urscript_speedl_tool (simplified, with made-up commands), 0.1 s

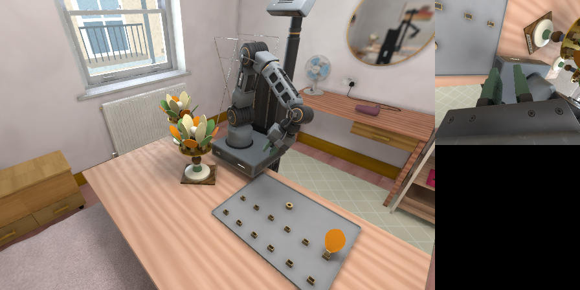R 205 490 725, -47 87 13, -84 -49 24, 22. Base. Camera 1573, -1 54 84, 100 1 0

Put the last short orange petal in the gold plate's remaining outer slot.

speedl(in_tool([0.124, -0.207, -0.021, -0.07, 0.32, -0.59]), a=5)
rq_move(195)
set_base([0.000, 0.000, 0.00])
